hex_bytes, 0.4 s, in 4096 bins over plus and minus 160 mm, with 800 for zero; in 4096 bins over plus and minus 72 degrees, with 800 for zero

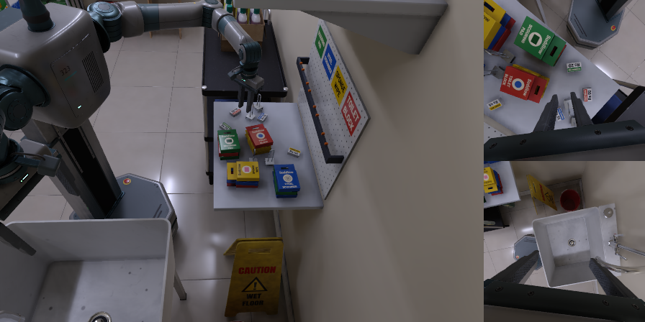R -349 568 287, 0 100 0, -29 0 -96, 128. L 70 858 986, 0 100 0, -76 0 65, 32. Base. Camera 974, 5 78 62, 100 -7 0

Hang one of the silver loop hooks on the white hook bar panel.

8008008008008008000006698107E37FC8017AEBF0800800800
